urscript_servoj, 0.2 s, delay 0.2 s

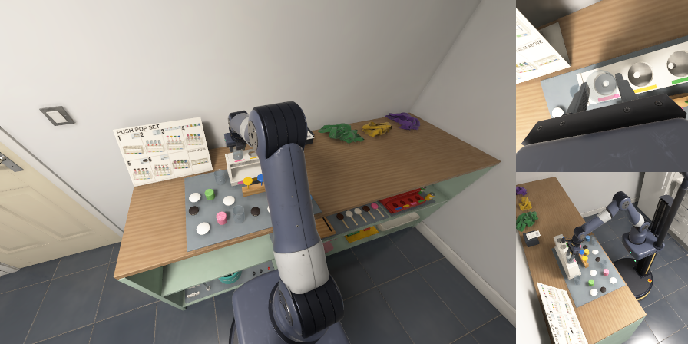R joints -3 44 67 -1 42 3, 697 32 211, 46 1 -89, 1 -100 -1, 50. Torso joints 576. Base. Head -17 46. Camera 19 131 743, 67 -20 -72, -28 -96 0
servoj([-0.0548, 0.7628, 1.1625, -0.0215, 0.7411, 0.0578])
rq_move(139)
set_torso([0.576])
set_base([0.000, 0.000, 0.0000])
set_head([-0.2889, 0.7969])

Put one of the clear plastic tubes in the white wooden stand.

servoj([-0.0543, 0.7747, 1.1739, -0.0217, 0.7179, 0.0580])
rq_move(147)
set_base([0.000, 0.000, 0.0001])
